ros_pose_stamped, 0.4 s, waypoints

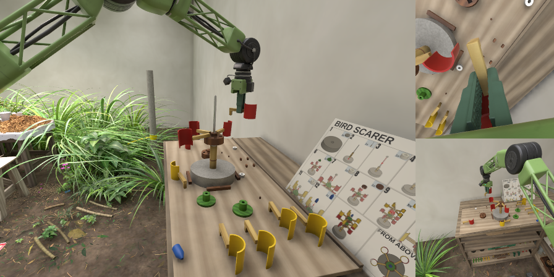R 1034 -104 235, 0 0 -100, 90 43 0, 11. Base. Camera 433 -738 413, 54 78 -32, 83 -56 3
pose: {position: {x: 1.0343, y: -0.1037, z: 0.2355}, orientation: {x: 0.536, y: 0.844, z: -0.001, w: 0.001}}
gripper: {position: 0.0107}
base: {forward: 0.0000, left: 0.0000, turn_left: 0.000}

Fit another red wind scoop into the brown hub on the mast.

pose: {position: {x: 0.9568, y: -0.1766, z: 0.2510}, orientation: {x: 0.413, y: 0.911, z: 0.000, w: 0.000}}
gripper: {position: 0.0000}
base: {forward: 0.0000, left: 0.0001, turn_left: 0.000}
